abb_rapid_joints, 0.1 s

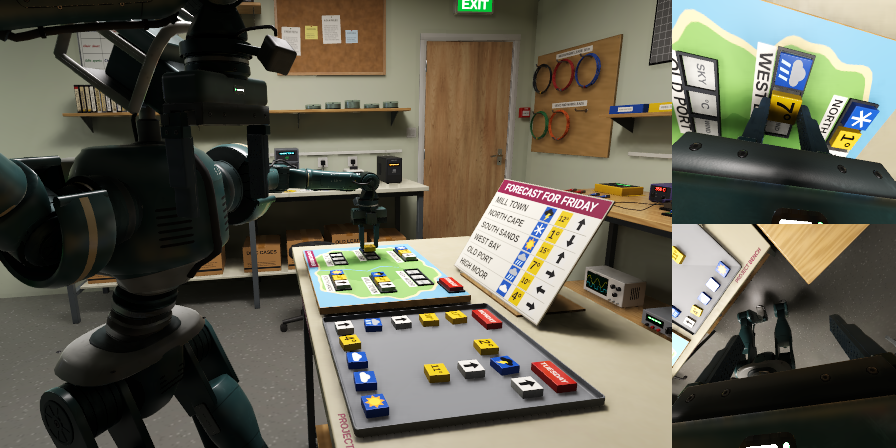R joints 152 45 -119 105 -46 99 -128, 358 -213 366, 0 0 -100, 0 -100 0, 110. L joints 101 111 -105 75 -92 85 -93, 190 716 56, 1 0 -100, 84 54 1, 35. Torso joints 400. Base. Camera 648 -583 433, -40 89 -22, 92 40 -2
T_ROB_R: MoveAbsJ [152.1,45.3,-118.7,105.1,-46.1,98.8,-127.8], vmax, fine, tool0;
T_ROB_R: g_MoveTo 110.0;
T_ROB_L: MoveAbsJ [101.2,111.4,-104.6,74.8,-92.5,84.6,-93.5], vmax, fine, tool0;
T_ROB_L: g_MoveTo 34.9;
Set_torso [399.7];
Set_base [0.0,0.0,0.0];

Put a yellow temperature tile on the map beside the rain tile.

T_ROB_L: MoveAbsJ [101.1,111.4,-104.8,74.8,-92.4,84.4,-93.4], vmax, fine, tool0;
T_ROB_L: g_MoveTo 26.9;
